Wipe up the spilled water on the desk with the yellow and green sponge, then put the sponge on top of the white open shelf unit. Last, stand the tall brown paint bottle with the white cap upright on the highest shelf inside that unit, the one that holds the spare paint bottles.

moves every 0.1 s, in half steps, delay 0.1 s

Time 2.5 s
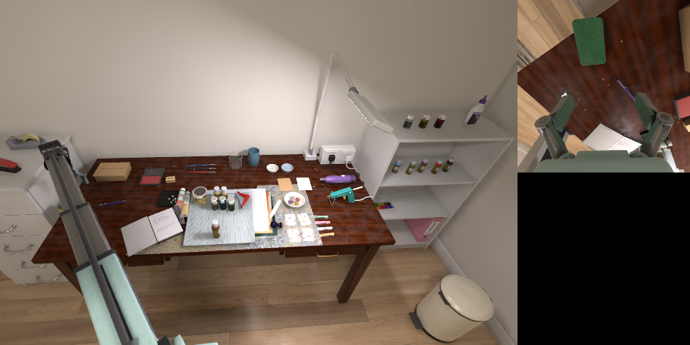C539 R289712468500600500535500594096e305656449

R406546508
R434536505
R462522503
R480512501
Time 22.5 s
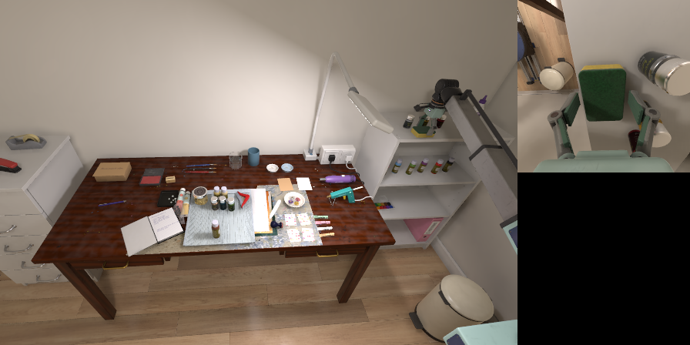C539 R721659543500600500493500600095e719608518

R449444446501504506500
R428476422499506510500
R412502404499508510500
R405516401499508512500
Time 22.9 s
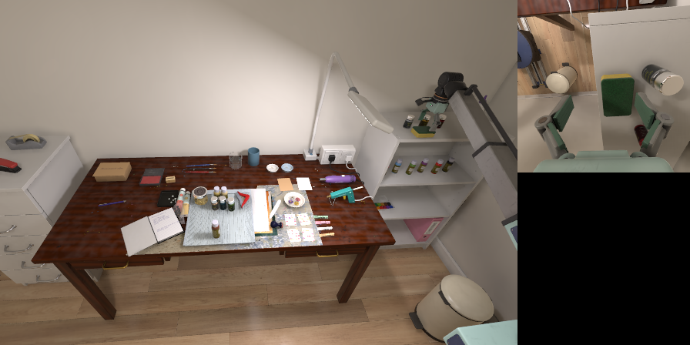C539 R710652531495600500496500600096e712603507

R404522403499508510500
R400526407499506510500
R397530412499506510500
R395534414499508512500
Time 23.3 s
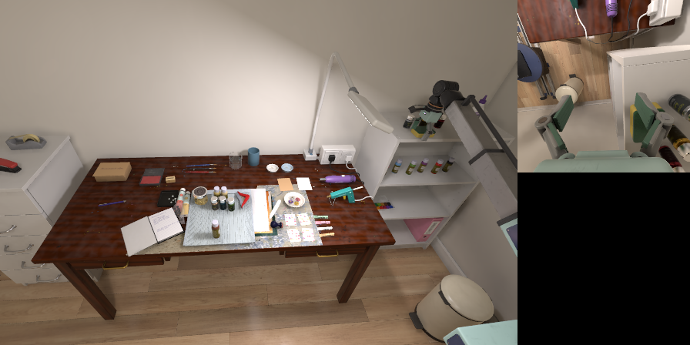C539 R693657515490599501501499600096e699607491

R395536418500508514500
R394538420500508514500
R392540424502508514500
R390542425501508512500
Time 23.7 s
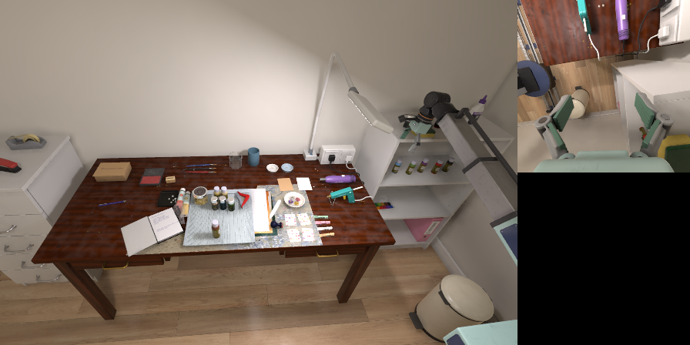C539 R674663501482598502506499600096e687614476

R390544427501508512500
R388546427501508512500
R389546429501508512500
R389546429501508512500
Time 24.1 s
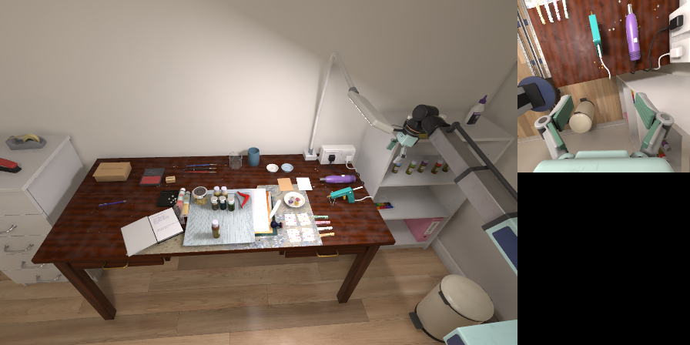C539 R655671489475597504511499599096e673622463

R391546431501508512500
R391544429501508512500
R389544429499508512500
R389544429499508512500
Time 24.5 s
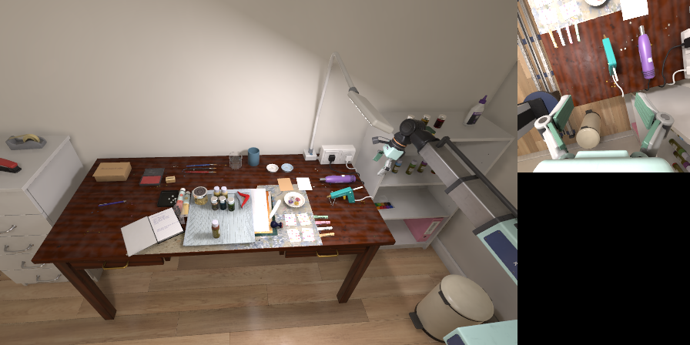C539 R635679477469595506516499599096e660630450

R387542433501508512500
R385538433501506512500
R383536435501506512500
R382536438501508512500
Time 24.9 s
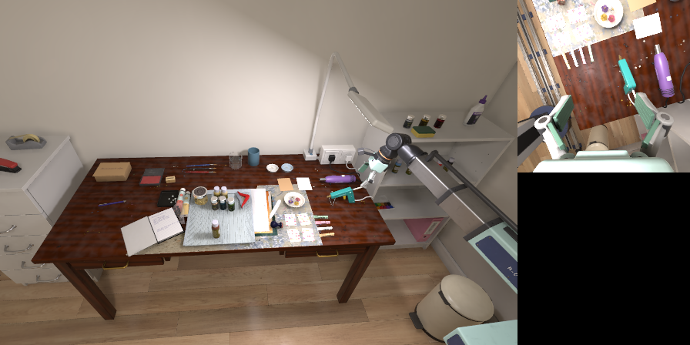C539 R618685467464593508520499598096e650636441

R380532440502508514500
R378530440503508512500
R376528442503508512500
R374526445503508512500
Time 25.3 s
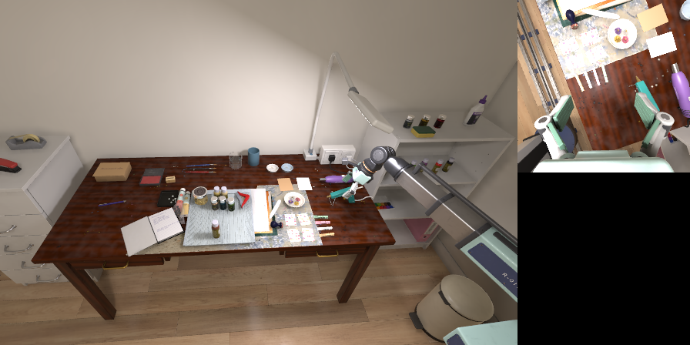C539 R594691455458590512525499597096e631643427

R373524447503508512500
R373522449503506512500
R373518451503506512500
R371518453503506512500
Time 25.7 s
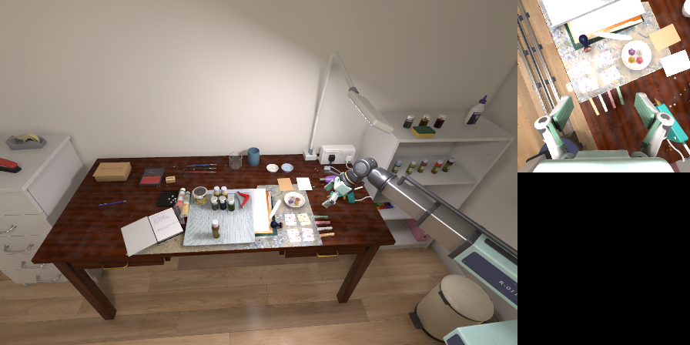C539 R572695446453587515529499596096e615648418

R371518453503508512500
R371518453505508511500
R371516453505508511500
R371516453503508512500
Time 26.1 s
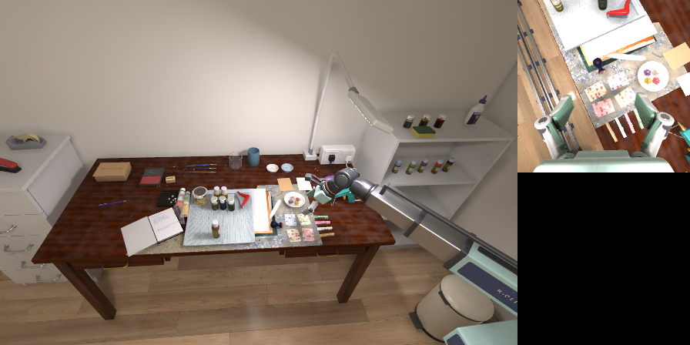C539 R550698438448583520534498594096e597653409

R369516451503508512500
R371516451503508512500
R371516451503506512500
R371516453503506512500
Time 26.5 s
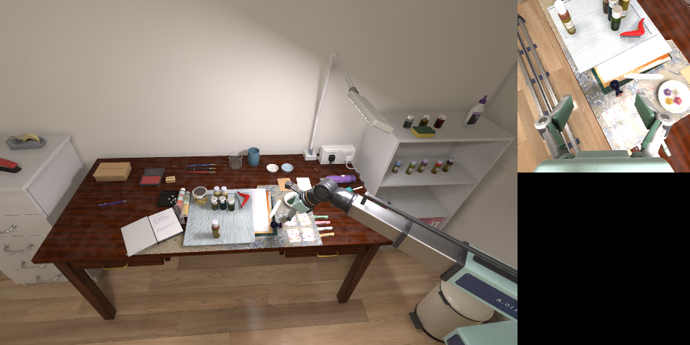C539 R527701430444579525539499592096e579657401

R369518453503508512500
R369518453505508511500
R369518453505508511500
R370518457503508512500
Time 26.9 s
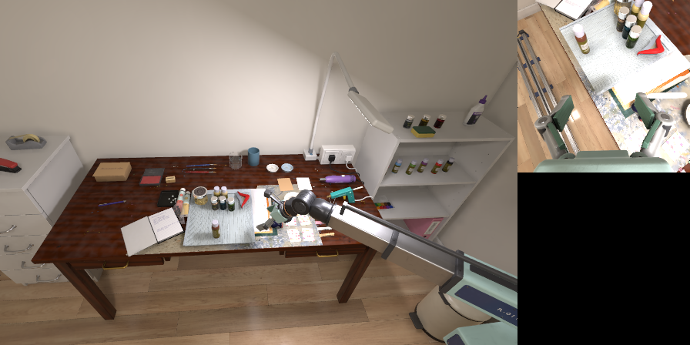C539 R505704422440575529543499590096e560662393

R369526469503506510500
R371532485503504508500
R382540506503502506500
R396544525
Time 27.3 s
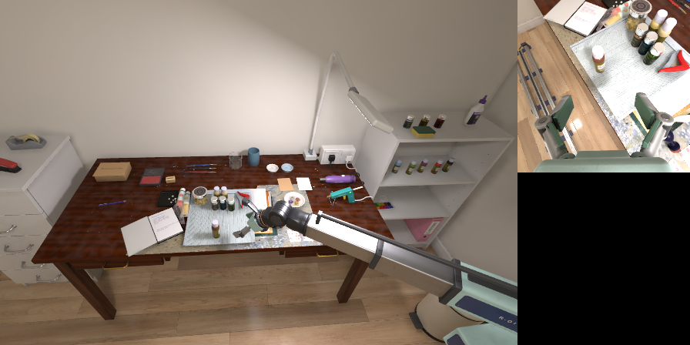C539 R483709419438571533546499589096e540668389

R425538527
R448528522
R473514513
R485508508
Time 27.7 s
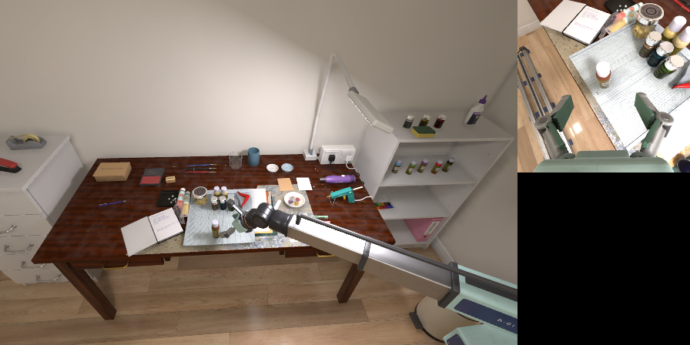C539 R472715423437571533546500589096e530673393

hold
R496502502
hold
hold
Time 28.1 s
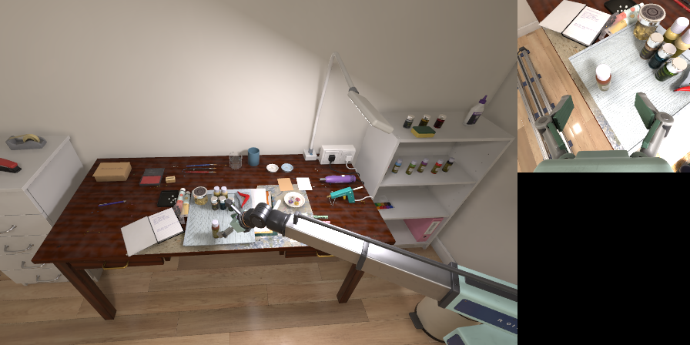C539 R471716424437571533546500589096e529674394

R487514508
R473528513
R456548523
R447558527
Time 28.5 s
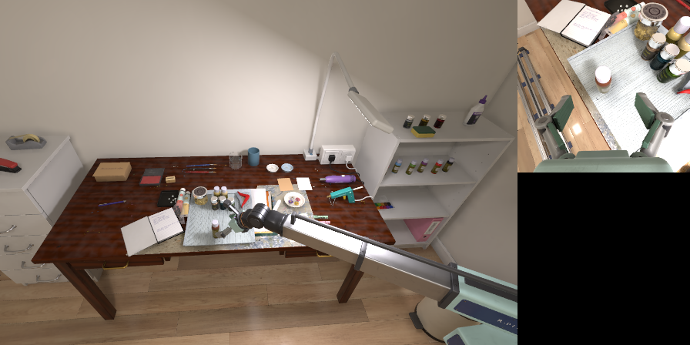C539 R467720426437571533546500589096e525678396

R447558527
R453550524
R464540518
R472532515
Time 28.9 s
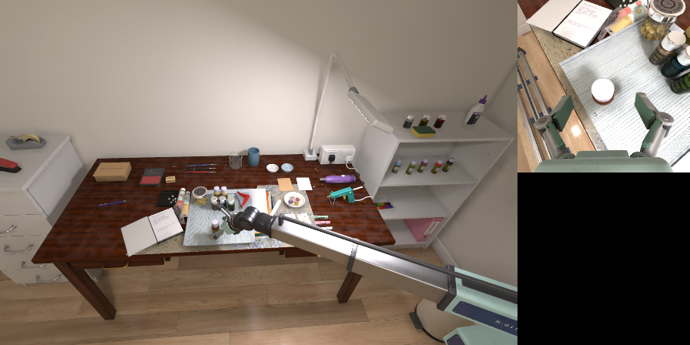C539 R459729430437571533546500589096e516686400

hold
R493508505
hold
R500500500500500500460
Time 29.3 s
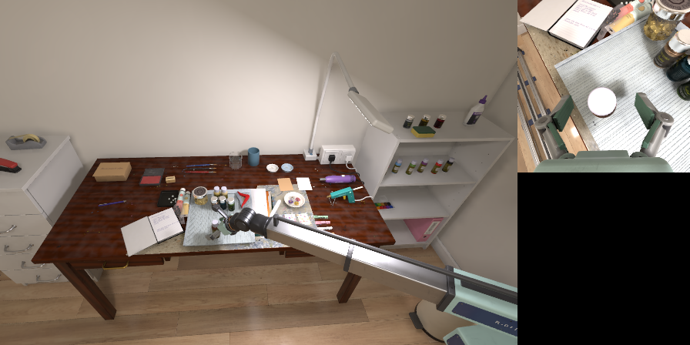C539 R457731431437571533546500589096e514688401

R500500500500500500460
R500500500500500500460
R500500500500500500460
R500500500500500500466
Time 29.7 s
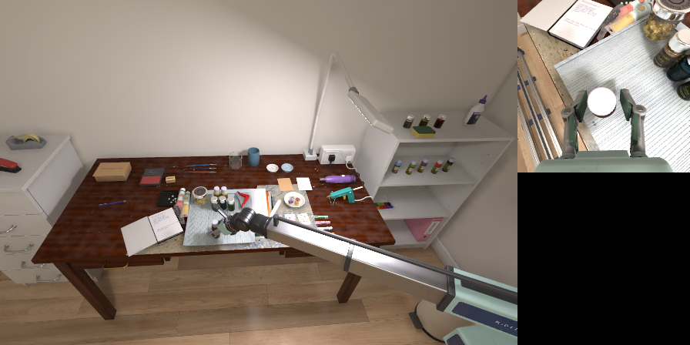C539 R457731431437571533546500589050e514688401

hold
hold
hold
R500498500
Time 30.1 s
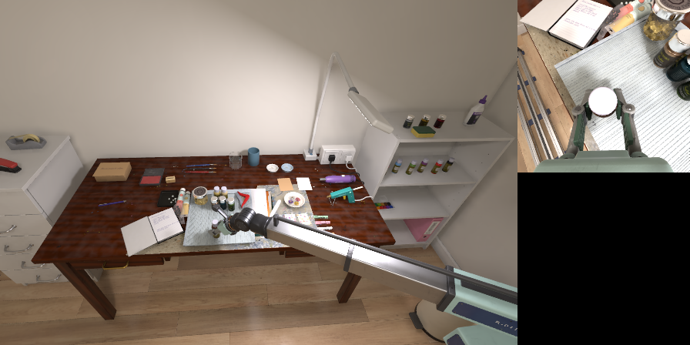C539 R457731431437571533546500589032e514688401

R500484500
R500468500
R504448498
R509440495
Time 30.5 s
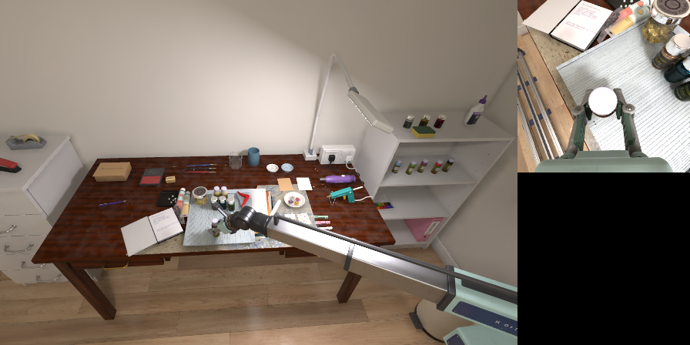C539 R457728431437571533546500589032e514686401

R515446492
R515460492
R511476495
hold
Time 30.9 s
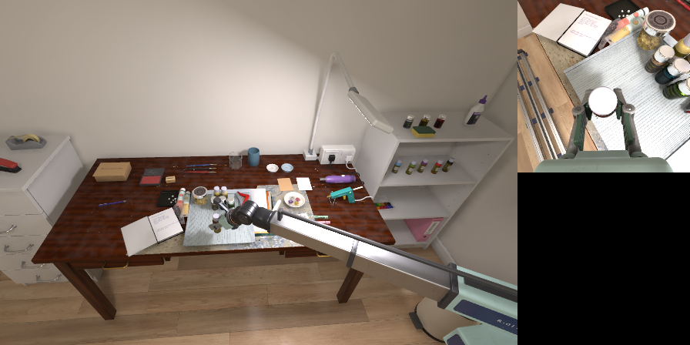C539 R459719430437571533546500589032e517677400

hold
hold
R521498504500504500500
R547496506500506500500
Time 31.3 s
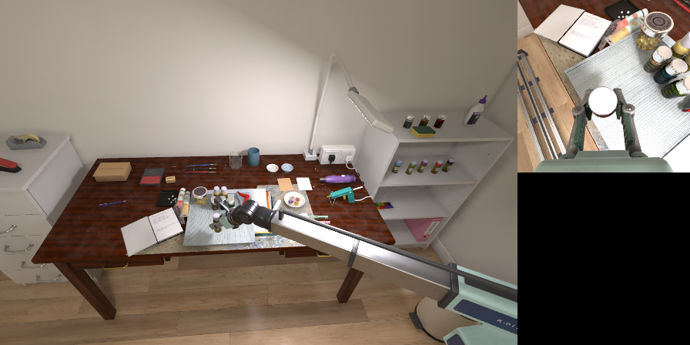C539 R460719430437571533546500589032e518677400

R582492512500510500500
R609490515500514500500
R625488517500516500500
R633488518500518500500
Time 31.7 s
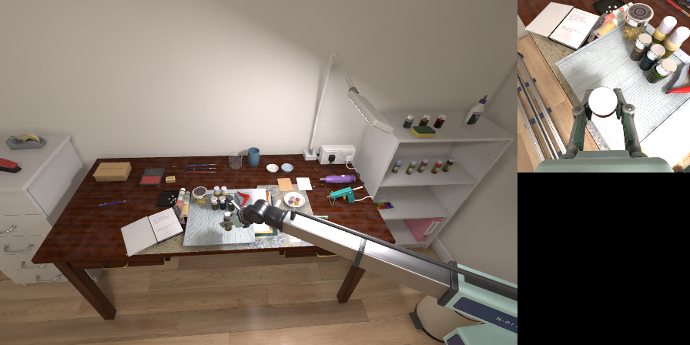C539 R476717432440571537553500585032e532675399

R637488520500518500500
R637488520500518500500
R638488522500518500500
R637488520500518500500
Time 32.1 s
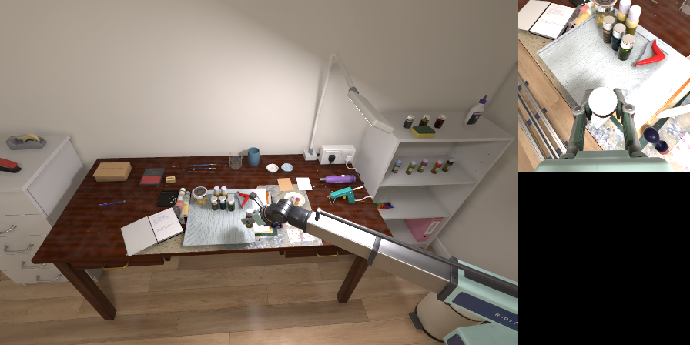C539 R500715436444570543561500579032e553673398

R635488520500518498500
R637488520500518498500
R637488518500518500500
R637488520500518500500
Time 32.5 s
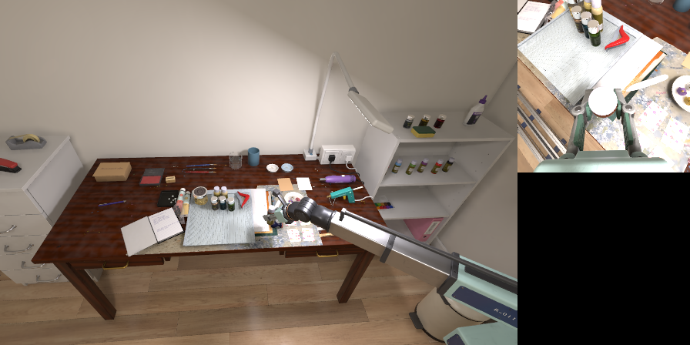C539 R524713439449571549569500572032e573671396

R637490518500518500500
R637492520500518498500
R637494518500518500500
R637494518500518500500
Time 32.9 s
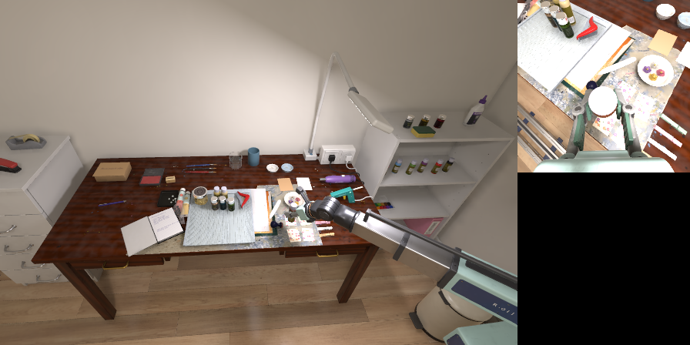C539 R548711442454571554576500565032e593670395

R639494518500518500500
R639496518500518498500
R639496518500518498500
R637498516502518500500
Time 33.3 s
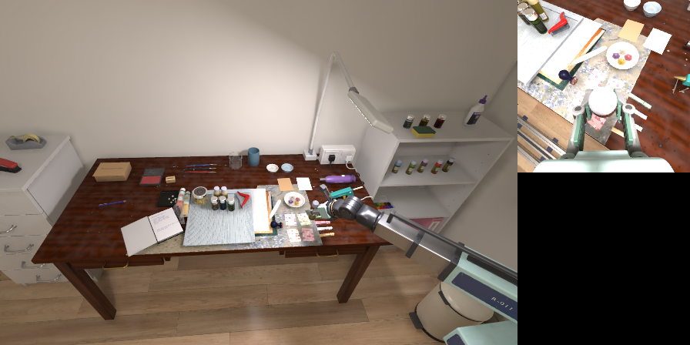C539 R572711445460571558583500556032e612669394

R637498516502518500500
R639500516500518500500
R639502516500518498500
R639502516500518498500
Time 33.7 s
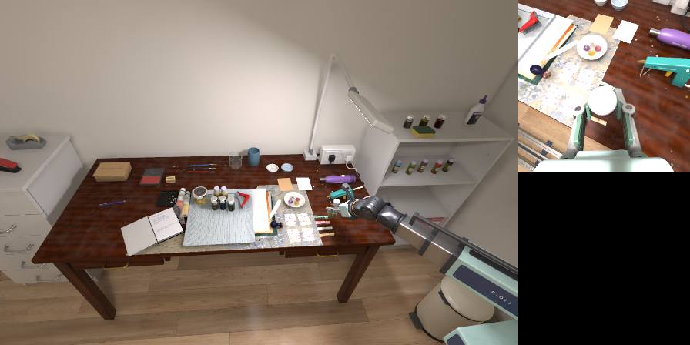C539 R596711447466571562588500547032e631669393

R639502516500518498500
R639502516500518500500
R639502516500518500500
R637502516500518500500
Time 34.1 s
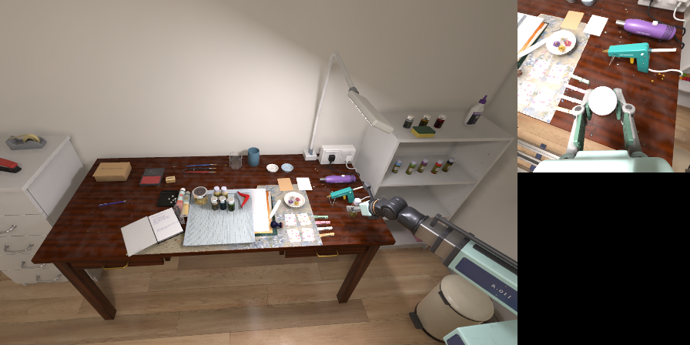C539 R620711450473571565592500538032e648669392

R637502518500518500500
R638502522500518498500
R637506530500518498500
R633508536500520498500
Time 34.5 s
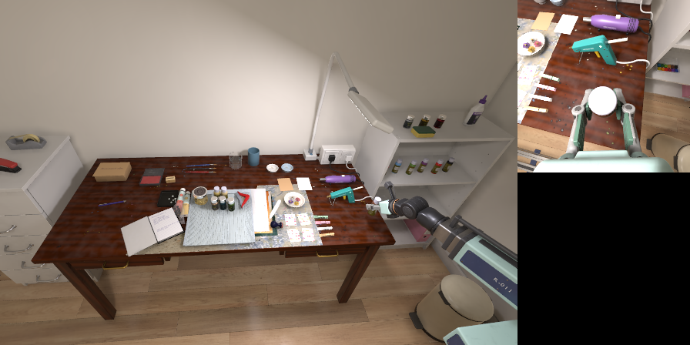C539 R641711453479571567595500530032e661669391

R630512545502520500500
R627512553502520500500
R624516562500520500500
R619518570500520498500
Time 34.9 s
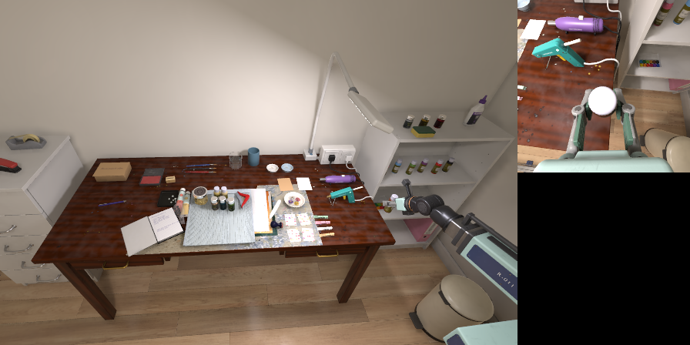C539 R666714462487571570598500517032e679671398

R614522577500520498500
R609524584500518498500
R602526591500518500500
R596528595500518500500
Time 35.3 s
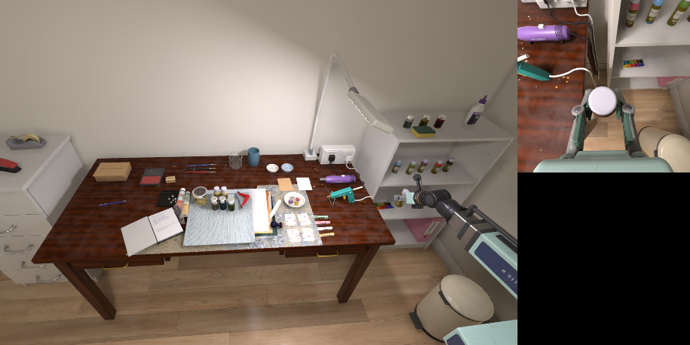C539 R685718475495571570600500507032e691675411

R591530600500520500500
R589530602500520498500
R585530607500520498500
R583530607502520500500
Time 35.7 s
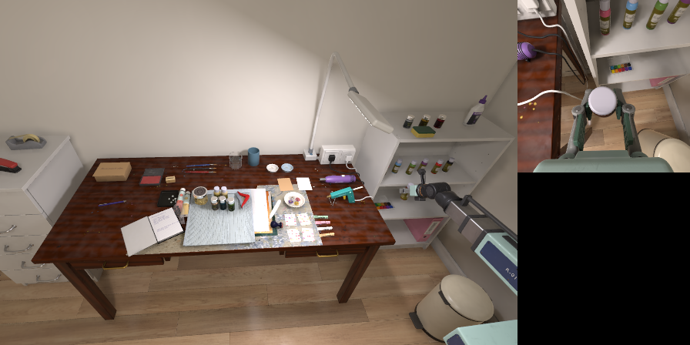C539 R701723493504571570600500495032e700679428

R580530609502520500500
R576530612500518500500
R568528617
R559526620
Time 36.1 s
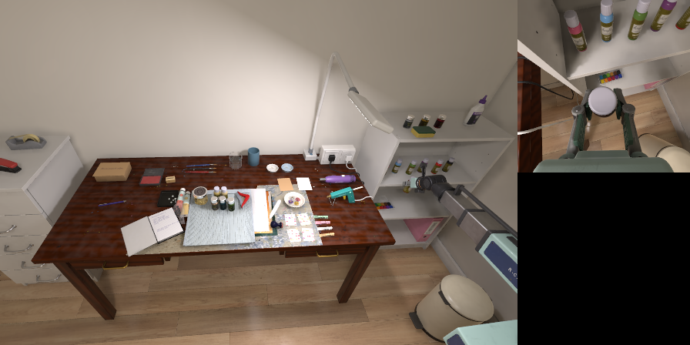C539 R714728512511571570599500485032e708684448

R544522618
R529518611
R516514587
R509508559
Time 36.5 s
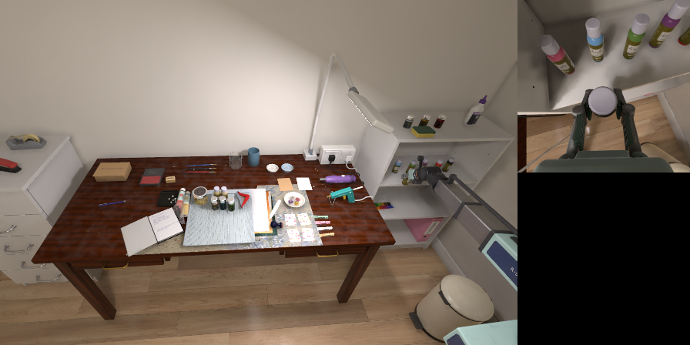C539 R721732532511571569599500484032e713688467

R506504534
R502502518
hold
R500500504
